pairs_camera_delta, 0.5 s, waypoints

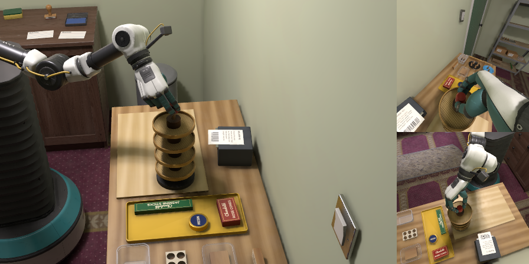R -71 -74 1399, 43 65 63, 22 60 -77, 21, tips 15 26 124, 24 62 125, 7 64 125, -10 42 56, -22 42 51. Base. Camera 1095, 0 -78 -62

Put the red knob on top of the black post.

position x=-1 y=+8 z=+7 rotation rx=-0.2 ry=-0.2 rz=+0.2 grip=-15 thumb thumb_x=+1 thumb_y=+12 thumb_z=-3 index index_x=-1 index_y=-6 index_z=-2 middle middle_x=+0 middle_y=-6 middle_z=-2 ring ring_x=+0 ring_y=+0 ring_z=+0 little little_x=+0 little_y=+0 little_z=+0 | base forward=+0 left=+0 turn_left=+0.0
